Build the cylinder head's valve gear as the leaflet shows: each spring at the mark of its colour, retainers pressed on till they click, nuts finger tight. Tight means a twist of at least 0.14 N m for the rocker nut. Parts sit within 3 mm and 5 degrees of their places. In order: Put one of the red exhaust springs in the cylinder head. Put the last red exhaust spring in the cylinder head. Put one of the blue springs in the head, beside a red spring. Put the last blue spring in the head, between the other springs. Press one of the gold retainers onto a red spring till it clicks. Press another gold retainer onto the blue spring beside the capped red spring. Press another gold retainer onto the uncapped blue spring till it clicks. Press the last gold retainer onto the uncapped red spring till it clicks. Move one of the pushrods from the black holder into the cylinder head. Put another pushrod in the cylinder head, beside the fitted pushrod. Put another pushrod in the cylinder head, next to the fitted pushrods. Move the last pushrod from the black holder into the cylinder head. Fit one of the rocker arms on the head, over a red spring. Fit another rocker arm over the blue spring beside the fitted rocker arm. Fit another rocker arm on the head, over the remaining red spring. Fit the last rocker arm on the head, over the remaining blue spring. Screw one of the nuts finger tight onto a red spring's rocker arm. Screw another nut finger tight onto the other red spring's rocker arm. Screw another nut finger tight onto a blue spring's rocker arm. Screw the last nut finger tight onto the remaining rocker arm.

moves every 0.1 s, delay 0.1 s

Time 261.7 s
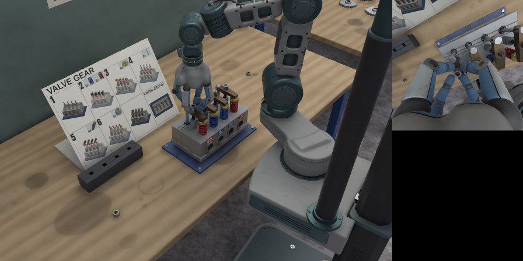C541 R499699505500600500592500461023t500479657i521500657m500520658r480500658e568612501

R500501500500515500500t500505500i495500500m500494499r506500499
R500500500500526500500t500505500i499500500m500497500r501500499
R500500500500539500500t500503500i500500499m500499499
R500500500500550500500t500503498i493500497m500493497r508500497
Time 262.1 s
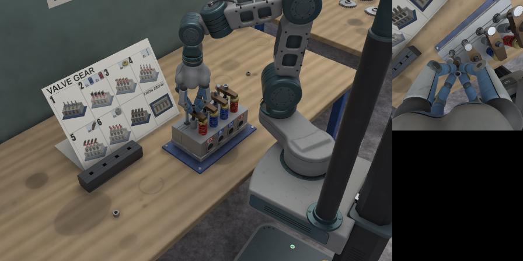C541 R499699505500600500577500436014t500484658i518500658m500517658r482500658e568612500

R500500500500556500500t500506496i487500494m500487493r514500494
R500500500500558500500t500509494i483500491m500482490r518500491
R500500500500558500500i484500492m500483491
R500500500500557500500
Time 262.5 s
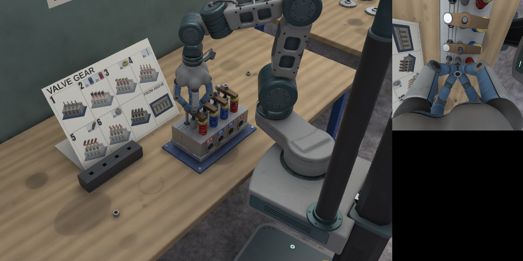C541 R499699505500600500503500400013t500484657i517500657m500516658r484500658e568612498

R500499500500557500500r516500492
R500499500500558500500
R500499500500558500500
R500499500500558500500
